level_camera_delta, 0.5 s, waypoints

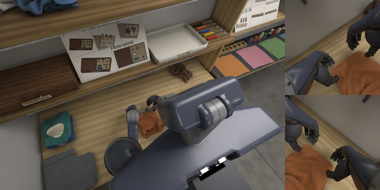R 51 992 542, -14 98 -11, -61 0 79, 40, tips 15 19 124, 21 74 125, 4 75 125, -12 75 122, -27 77 109. L -56 992 487, 16 99 5, 34 -1 -94, 41, tips 15 -19 124, 21 -74 126, 4 -74 125, -12 -75 122, -27 -76 110. Base. Camera 1063, -1 84 55, 100 1 0

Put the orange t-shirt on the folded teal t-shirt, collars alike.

R499538501500500500501t500500500i500501500m500500500r500500500l500499500 L497538501500500500499t500501500i500500500m500500500r500500500l500500500 B500500500
